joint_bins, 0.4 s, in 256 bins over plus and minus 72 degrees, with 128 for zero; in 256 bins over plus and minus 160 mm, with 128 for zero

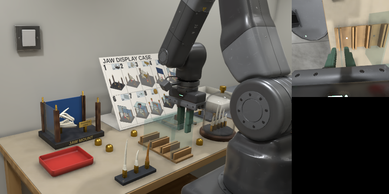R joints 8 31 119 0 29 -97, 363 -107 105, 0 0 -100, 100 -1 0, 19. Torso joints 494. Base. Camera -178 545 436, 72 -64 -27, -66 -75 4

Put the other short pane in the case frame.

128 126 128 128 131 128 0 128 128 128 128
